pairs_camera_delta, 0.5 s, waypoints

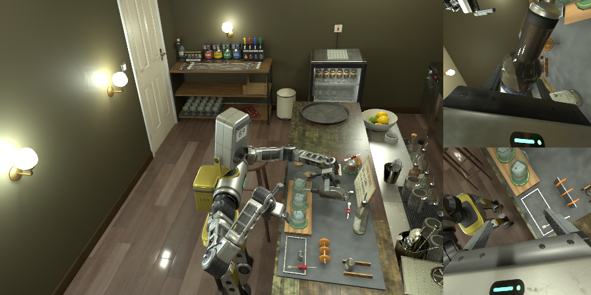R 219 281 1441, 34 49 81, 84 23 -49, 110. L 489 216 1583, -29 62 -73, 48 75 45, 54. Base. Camera 1249, -8 -84 -54

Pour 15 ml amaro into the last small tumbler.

R: position x=+0 y=+0 z=+0 | L: position x=+11 y=+39 z=+17 rotation rx=+14.5 ry=-9.5 rz=+12.3 grip=-10 | base forward=+0 left=+0 turn_left=+0.0
